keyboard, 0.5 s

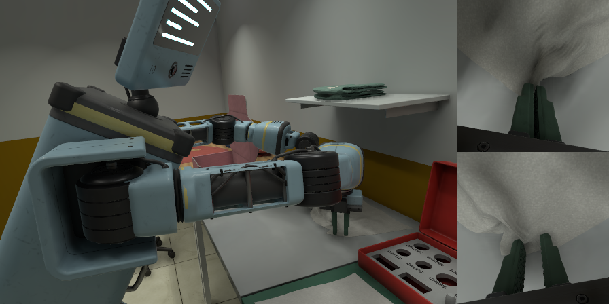R 285 452 765, 0 100 1, 93 1 -36, 18. L 246 436 948, 1 100 1, -75 1 -67, 2. Base. Camera 466, -2 24 97, 100 10 0

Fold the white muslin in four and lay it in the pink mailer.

R> x12 L> x2
